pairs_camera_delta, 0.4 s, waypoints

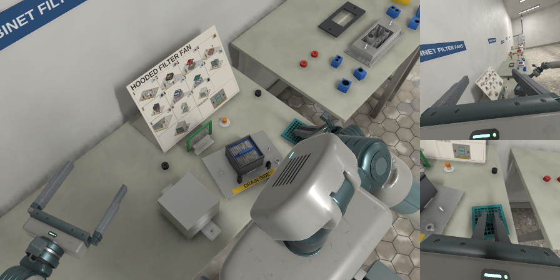R 345 -36 1485, -41 -11 91, 81 -50 30, 20. L -260 89 882, 38 -75 54, 92 38 -13, 128. Camera 1273, -1 -53 -85

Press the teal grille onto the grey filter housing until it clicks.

R: position x=-18 y=-22 z=-52 rotation rx=-0.1 ry=-4.3 rz=-7.0 grip=-10 | L: position x=+0 y=+0 z=+0 rotation rx=+0.0 ry=+0.0 rz=-0.1
